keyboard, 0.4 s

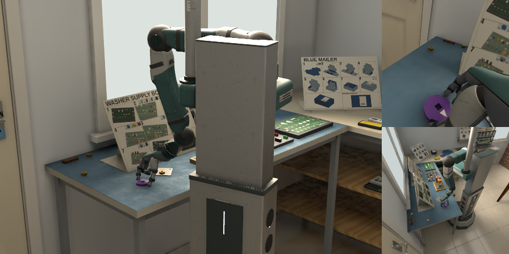R -180 830 1942, -34 90 -27, -63 0 78, 38, tips 15 11 124, 15 83 125, 6 44 74. Base. Camera 1625, 0 31 95, 100 1 0

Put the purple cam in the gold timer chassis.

> a1 s3 i1 q3 l2 z2 thumb 0 -2 0
